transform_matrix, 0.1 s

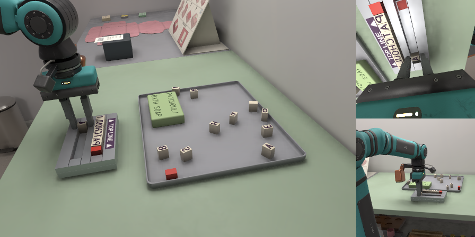R 488 29 41, 0 0 -100, -97 -24 0, 26. Camera 769 -464 349, -10 85 -52, 99 7 -8
matrix: 0.240 -0.971 0.003 0.488 -0.971 -0.240 -0.001 0.029 0.001 -0.002 -1.000 0.041; gripper: 0.026

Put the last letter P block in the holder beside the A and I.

matrix: 0.240 -0.971 0.003 0.488 -0.971 -0.240 -0.001 0.029 0.001 -0.003 -1.000 0.046; gripper: 0.034
